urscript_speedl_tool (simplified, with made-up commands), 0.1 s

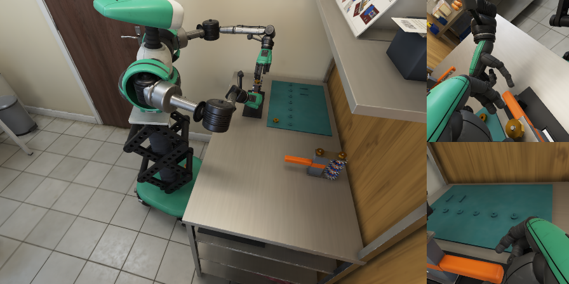R 222 705 1012, 15 69 71, 98 1 -22, 27, tips 15 17 124, 15 76 126, 6 43 74, -10 40 66, -21 39 59. L 246 619 1126, 0 100 -2, 32 2 95, 42, tips 15 -18 124, 24 -75 125, 6 -75 125, -10 -40 66, -22 -39 60. Base. Camera 815, -1 71 70, 100 1 0

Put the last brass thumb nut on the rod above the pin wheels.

right: speedl(in_tool([-0.042, 0.001, -0.190, 0.00, -0.09, 0.02]), a=5)
right: rq_move(183)
right: set_thumb([0.000, 0.000, 0.000])
right: set_index([0.000, 0.000, 0.000])
right: set_middle([0.000, 0.000, 0.000])
right: set_ring([0.000, 0.000, 0.000])
right: set_little([0.000, 0.000, 0.000])
left: speedl(in_tool([-0.052, -0.059, -0.034, 0.01, -0.01, -0.70]), a=5)
left: rq_move(158)
left: set_thumb([0.001, -0.062, -0.010])
left: set_index([0.000, 0.000, 0.000])
left: set_middle([0.000, 0.015, -0.010])
left: set_ring([0.000, 0.000, 0.000])
left: set_little([0.008, 0.000, -0.011])
set_base([0.000, 0.000, 0.00])
